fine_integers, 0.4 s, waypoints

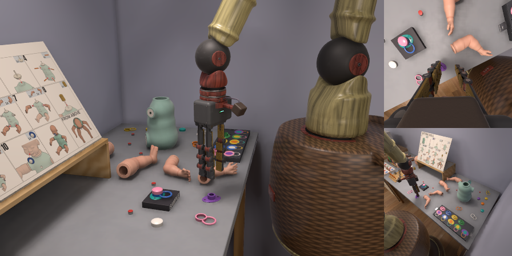R 379 89 76, -1 -2 -100, -69 -72 2, 40. Base. Camera 460 936 437, -3 -96 -29, -100 4 -1
37899,8904,7618,28927,-11657,-79,3966,0,0,0

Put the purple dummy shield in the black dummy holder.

38404,12167,4903,28800,-12349,-108,3966,-9,-20,0
